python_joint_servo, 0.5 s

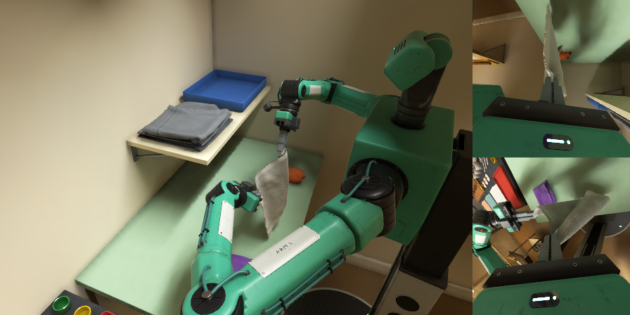R joints 78 40 -67 128 102 -72 -92, 399 -19 377, -14 58 -80, -6 -81 -58, 2. L joints 73 69 -89 129 124 -41 -68, 405 134 271, -9 -84 -54, 98 -16 9, 3. Torso joints 729. Base. Camera 63 836 953, 43 -71 -56, -85 -53 2
right.servo_j([1.367, 0.695, -1.171, 2.237, 1.787, -1.261, -1.611])
right.gripper.move(0.002)
left.servo_j([1.273, 1.208, -1.561, 2.247, 2.161, -0.715, -1.179])
left.gripper.move(0.003)
torso.move(0.729)
base.move(0.000, 0.000, 0.000)

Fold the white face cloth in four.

right.servo_j([1.396, 0.762, -1.211, 2.290, 1.670, -1.224, -1.320])
right.gripper.move(0.000)
left.servo_j([1.406, 1.216, -1.634, 2.319, 1.954, -0.677, -0.903])
left.gripper.move(0.001)
